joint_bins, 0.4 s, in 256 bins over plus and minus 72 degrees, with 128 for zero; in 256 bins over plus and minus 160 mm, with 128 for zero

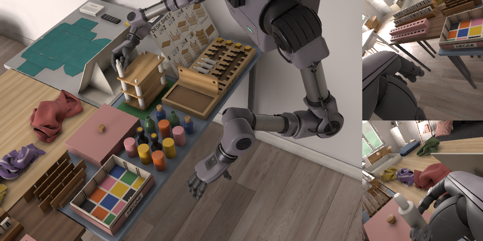R joints -4 46 65 119 -42 -15, 443 -478 226, 29 80 -53, 91 -39 -10, 9, tips 16 30 124, 22 64 125, 5 45 63, -12 43 56, -28 40 51. L joints -22 12 136 8 -81 0, 333 301 322, -6 7 -100, -99 13 7, 96, tips 15 12 123, 26 -105 124, 5 -106 125, -16 -106 122, -40 -102 103. Torso joints 725. Base. Camera 564 931 1377, -17 -65 -75, -93 35 -9

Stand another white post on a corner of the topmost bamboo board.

129 127 126 128 127 126 0 128 128 128 128 128 128 128 128 128 128 128 128 128 128 128 128 128 128 128 128 128 255 128 128 128 128 128 128 128 128 128 128 128 128 128 128 128 128 128 128 128
